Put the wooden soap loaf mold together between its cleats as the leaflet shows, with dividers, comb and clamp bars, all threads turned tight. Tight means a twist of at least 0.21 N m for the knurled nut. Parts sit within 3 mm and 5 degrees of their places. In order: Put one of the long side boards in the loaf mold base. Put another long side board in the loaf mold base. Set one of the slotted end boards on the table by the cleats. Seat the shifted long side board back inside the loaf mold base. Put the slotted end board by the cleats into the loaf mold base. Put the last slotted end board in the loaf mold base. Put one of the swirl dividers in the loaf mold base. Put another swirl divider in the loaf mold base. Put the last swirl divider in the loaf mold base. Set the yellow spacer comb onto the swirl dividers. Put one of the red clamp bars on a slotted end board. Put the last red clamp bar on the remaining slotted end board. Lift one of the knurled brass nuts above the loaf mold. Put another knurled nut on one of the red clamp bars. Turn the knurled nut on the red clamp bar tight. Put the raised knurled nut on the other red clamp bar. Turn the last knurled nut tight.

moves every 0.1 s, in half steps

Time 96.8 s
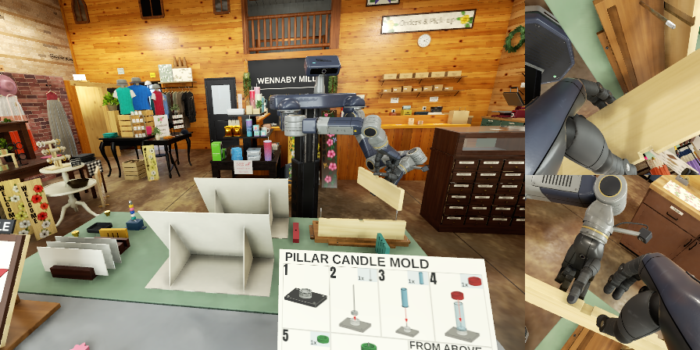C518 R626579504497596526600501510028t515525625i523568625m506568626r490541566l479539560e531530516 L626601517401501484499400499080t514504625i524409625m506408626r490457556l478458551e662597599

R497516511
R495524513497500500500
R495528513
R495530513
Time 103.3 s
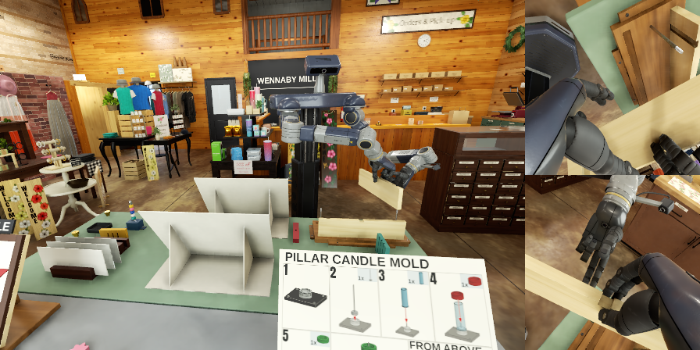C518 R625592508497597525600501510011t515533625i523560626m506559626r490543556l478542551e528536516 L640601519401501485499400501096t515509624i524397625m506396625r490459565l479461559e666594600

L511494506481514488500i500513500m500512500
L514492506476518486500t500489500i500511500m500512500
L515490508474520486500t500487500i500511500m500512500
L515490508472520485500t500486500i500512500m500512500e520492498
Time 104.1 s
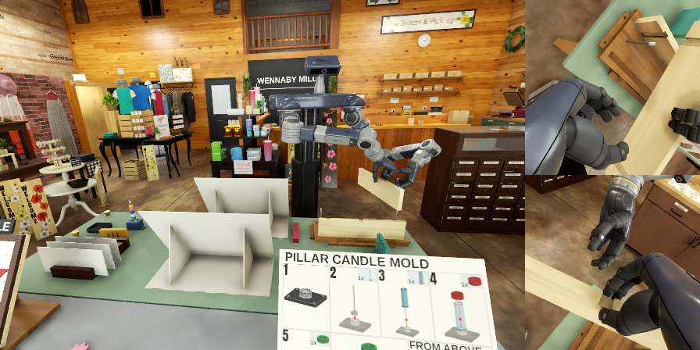C518 R625592508497597525600501510011t515533625i523560626m506560626r490543556l478542551e528536516 L647599523403523511484411543032t515477625i524430626m506429625r490459565l479461559e672591600

L512490508472522485500t501489498i499506499m500505499r500500499l500500499
L512490508472522485500t500499500i500501500m500501500r500501501l500500501
L514490509471520486500t501490498i500508499m500507499r500500499l500500499
L514490509471520486500t500502501i501501501m500502501r500500501l501500501
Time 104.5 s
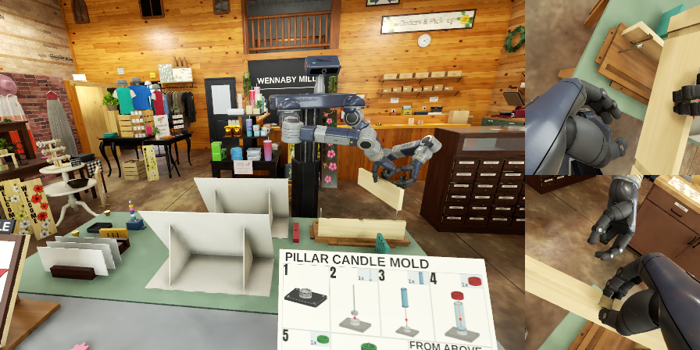C518 R625592508497597525600501510011t515533625i523560626m506560626r490543556l478542551e528536516 L651597524409537520483425564023t516471623i524434625m506432625r490460565l478461559e674591601

L512490510472522485500t500494499i500503499m500503499l501500500
L512490510472522485500t499504501i500498500m500500501
L511490509472520485500i500499500
L511490509472520485500
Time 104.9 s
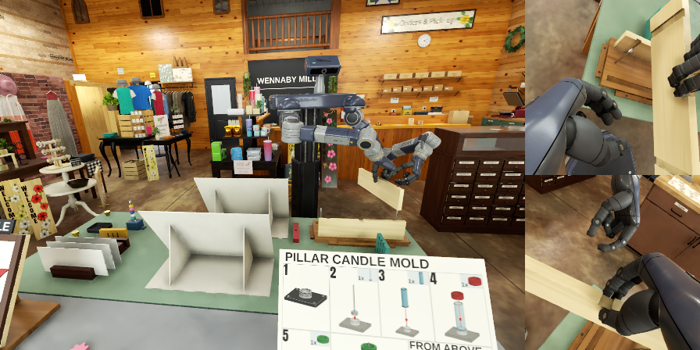C518 R625592508497597525600501510011t515533625i523560626m506560626r490543556l478542551e528536516 L654596526417551524486440579024t515472624i524433625m506433625r490460566l479461559e675590602

L512490510472520485500
L512490510472522485500e511496512
L512490510472522485500
L512490510472520485500
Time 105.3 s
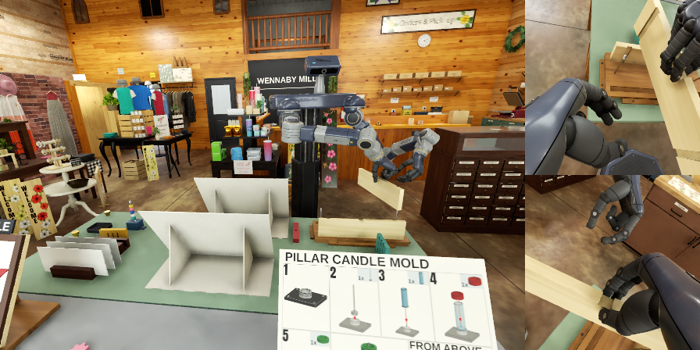C518 R625592508497597525600501510011t515533625i523560626m506560626r490543556l478542551e528536516 L658595528430567524496462592026t515474624i524433625m506433626r490460566l479461559e677590605

L511490512472520485500
L512492510472522485500
L512492510471522486500
L511490512471520486500
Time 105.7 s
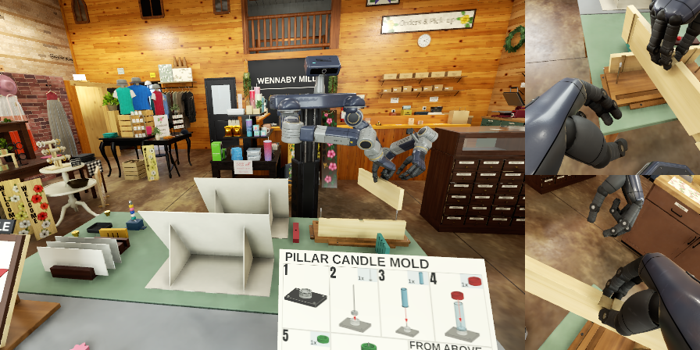C518 R625592508497597525600501510011t515533625i523560626m506560626r490543556l478542551e528536516 L661594530442579519508483598026t515474624i524433625m506433626r490460566l479461559e676591608

L511490512472520485500
L512492513474522486500
L512492513474522486500
L514492512472520485500
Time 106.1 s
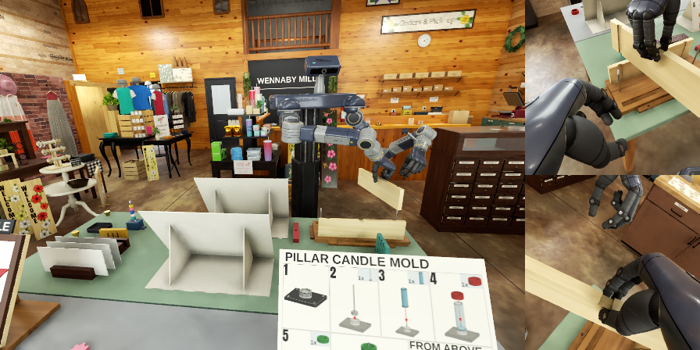C518 R625592508497597525600501510011t515533625i523560626m506560626r490543556l478542551e528536516 L665592532453588510523501597026t515474624i524433625m506433626r490460566l479461559e676592611

L511492512472520485500
L509492513472522485500
L512492513472522485500
L512492513472520485500
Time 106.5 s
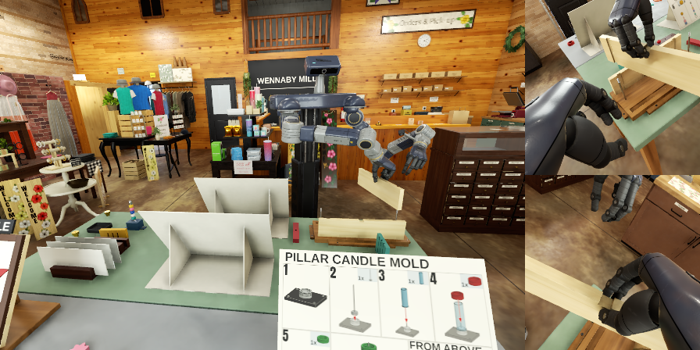C518 R625592508497597525600501510011t515533625i523560626m506560626r490543556l478542551e528536516 L668591533465594497540518590026t515474624i524433625m506433626r490460566l479461559e674594613

L512492513472520485500e501502516
L512494513472522485500
L514494512474520486500
L511494512475520488500
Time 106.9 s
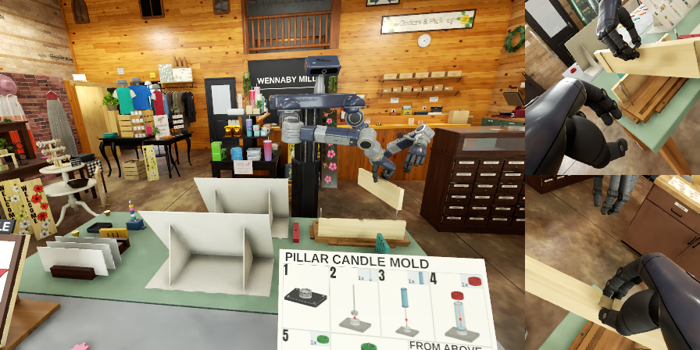C518 R625592508497597525600501510011t515533625i523560626m506560626r490543556l478542551e528536516 L672590535474595482555530578026t515474624i524433625m506433626r490460566l479461559e674595617

L509494510479516489500
L507496510483512491500
hold
L497498503499502499500
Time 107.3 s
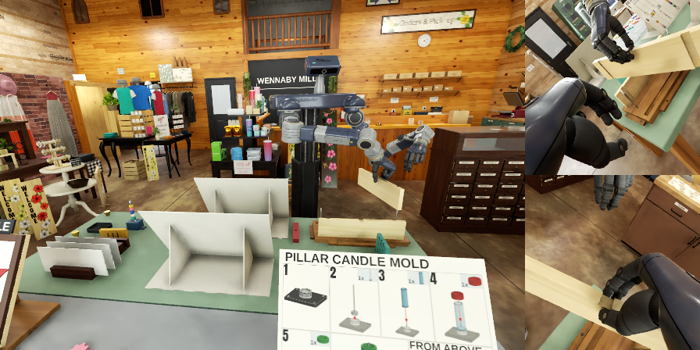C518 R625592508497597525600501510011t515533625i523560626m506560626r490543556l478542551e528536516 L674589536477594474563534570026t515474624i524433625m506433626r490460566l479461559e673595618

hold
hold
R491502508500506500500
R484506515500516500500
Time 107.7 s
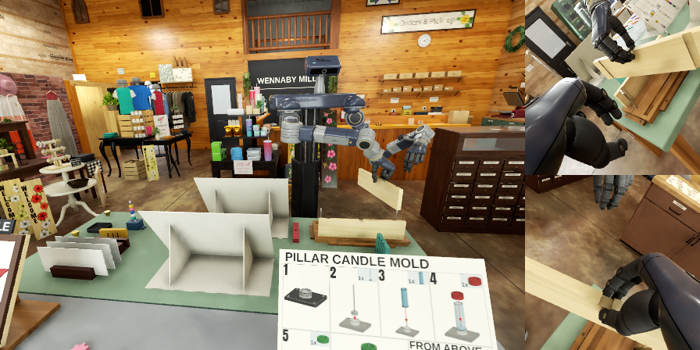C518 R624593509497597525600501506011t515533625i523560626m506560626r490543556l478542551e527536516 L674589536477594475563534570026t515474624i524433625m506433626r490460566l479461559e673595618

R476510522500524500500e457484504
R472514529500530500500 L497498503
R469516531501534499500
R470516530500536497500
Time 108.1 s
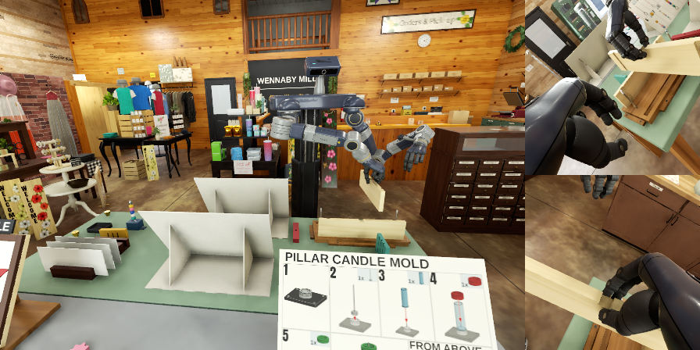C518 R619596515504597525598500483011t515533625i523560626m506560626r490543556l478542551e517532517 L673589536477594475563534570026t515474624i524433625m506433626r490460566l479461559e673596618

R469518528500536500500
R471518527500536500500e481438509
R472518523501538499500e502424509
R472516520501538499500e515422511
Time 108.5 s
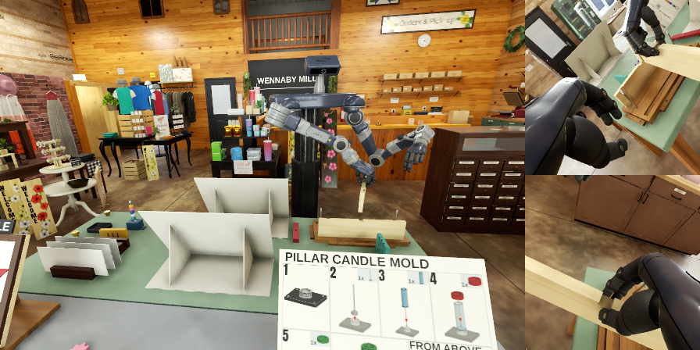C518 R613601519511597523590500456011t515533625i523560626m506560626r490543556l478542551e512519519 L673589536477594475563534570026t515474624i524433625m506433626r490460566l479461559e673595618

R474516519503534500500e510456507
R477516516503532500500e484514501
R476518509501536499500e463558499
R476518503500538497500e460574501
